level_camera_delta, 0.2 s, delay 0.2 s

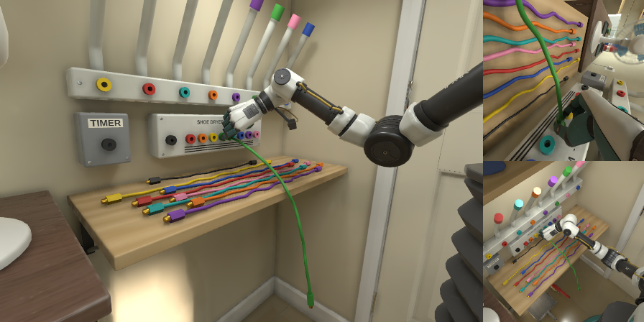R -43 73 753, -58 54 61, -58 24 -78, 2, tips 18 36 123, 15 61 125, 7 45 62, -10 43 56, -22 41 51. Base. Camera 979, 1 20 98, 100 -3 0

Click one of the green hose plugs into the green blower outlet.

R495498508500496500498t501532484i507466482m500500500r500500500l500500500 B500500500
